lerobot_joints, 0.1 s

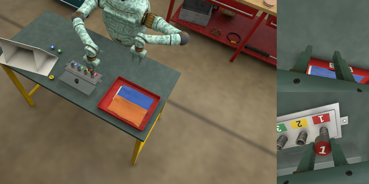R joints 110 -2 -99 57 124 -98 89, 615 28 943, 16 0 -99, 1 100 0, 31. L joints 137 70 -115 136 127 -100 94, 398 282 978, 15 -1 -99, 0 100 -1, 44. Torso joints 245. Base. Camera 1377 665 2271, -49 -16 -85, -45 89 9
{"right_j1.pos": 109.9, "right_j2.pos": -2.2, "right_j3.pos": -99.4, "right_j4.pos": 56.5, "right_j5.pos": 123.8, "right_j6.pos": -97.8, "right_j7.pos": 89.1, "right_grip.pos": 28, "left_j1.pos": 136.8, "left_j2.pos": 70.2, "left_j3.pos": -114.7, "left_j4.pos": 135.7, "left_j5.pos": 127.3, "left_j6.pos": -100.5, "left_j7.pos": 94.3, "left_grip.pos": 40, "t1.pos": 244.6, "forward.pos": 0.0, "left.pos": 0.0, "turn_left.pos": 0.0}

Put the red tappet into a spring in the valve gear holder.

{"right_j1.pos": 109.1, "right_j2.pos": -3.8, "right_j3.pos": -99.2, "right_j4.pos": 53.7, "right_j5.pos": 123.1, "right_j6.pos": -97.4, "right_j7.pos": 87.7, "right_grip.pos": 23, "left_j1.pos": 136.8, "left_j2.pos": 70.2, "left_j3.pos": -114.7, "left_j4.pos": 135.7, "left_j5.pos": 127.4, "left_j6.pos": -100.5, "left_j7.pos": 94.2, "left_grip.pos": 40, "t1.pos": 244.7, "forward.pos": 0.1, "left.pos": -0.1, "turn_left.pos": 0.0}
